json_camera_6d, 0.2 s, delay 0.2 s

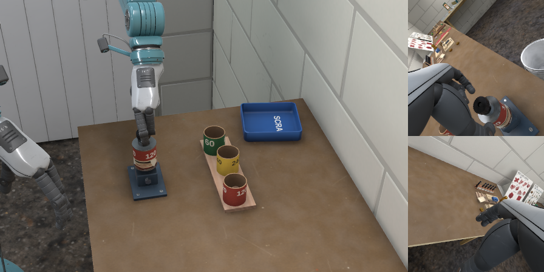R -247 95 949, 0 79 61, 85 33 -42, 96, tips 15 -12 123, 21 106 124, 4 106 125. L -118 -6 1295, -1 79 61, -13 -61 79, 39, tips 16 -9 120, 15 -81 115, 6 -44 74. Base. Camera 916, 0 -79 -61
{"right": {"position": [-0.247, 0.095, 0.949], "rotation": [0.530, -0.516, 0.673, 0.848, 0.325, -0.418], "gripper": 0.096, "thumb": [0.015, -0.012, 0.123], "index": [0.021, 0.106, 0.124], "middle": [0.004, 0.106, 0.125]}, "left": {"position": [-0.118, -0.006, 1.295], "rotation": [-0.992, 0.071, -0.104, -0.126, -0.606, 0.785], "gripper": 0.039, "thumb": [0.016, -0.009, 0.120], "index": [0.015, -0.081, 0.115], "middle": [0.006, -0.044, 0.074]}, "base": [0.000, 0.000, 0.000]}

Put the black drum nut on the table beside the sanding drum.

{"right": {"position": [-0.247, 0.095, 0.949], "rotation": [0.530, -0.516, 0.673, 0.848, 0.326, -0.418], "gripper": 0.096, "thumb": [0.015, -0.012, 0.123], "index": [0.021, 0.106, 0.124], "middle": [0.004, 0.106, 0.125]}, "left": {"position": [-0.118, 0.003, 1.302], "rotation": [-0.992, 0.071, -0.104, -0.126, -0.607, 0.785], "gripper": 0.016, "thumb": [0.017, -0.026, 0.107], "index": [0.017, -0.068, 0.107], "middle": [0.006, -0.044, 0.074]}, "base": [0.000, 0.000, 0.000]}
